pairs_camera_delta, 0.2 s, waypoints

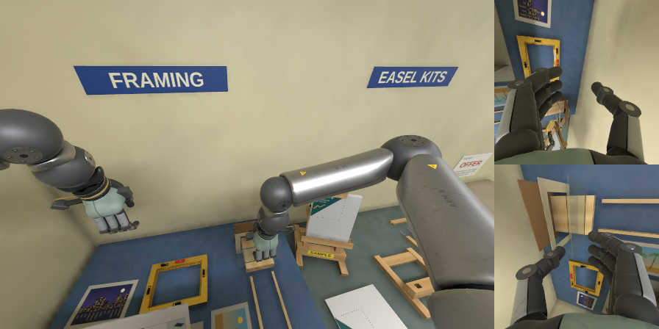R 43 277 579, -9 64 77, 25 76 -60, 36, tips 0 -28 145, 23 26 146, 0 26 146, -23 26 146. L -347 144 479, -10 61 79, -23 -79 57, 46, tips 0 33 145, 23 -30 146, 0 -30 146, -23 -30 146. Base. Head -13 31. Camera 738, 0 -86 -52

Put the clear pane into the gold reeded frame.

R: position x=+1 y=+0 z=-1 rotation rx=+0.0 ry=+0.0 rz=+0.1 grip=+1 thumb thumb_x=+0 thumb_y=+0 thumb_z=+0 index index_x=+0 index_y=+0 index_z=+0 middle middle_x=+0 middle_y=+0 middle_z=+0 ring ring_x=+0 ring_y=+0 ring_z=+0 | L: position x=+1 y=+0 z=-1 rotation rx=+0.1 ry=-0.1 rz=+0.1 grip=-1 thumb thumb_x=+0 thumb_y=+0 thumb_z=+0 index index_x=+0 index_y=+0 index_z=+1 middle middle_x=+0 middle_y=+0 middle_z=+1 ring ring_x=+0 ring_y=+0 ring_z=+1 | base forward=+13 left=+13 turn_left=-1.4
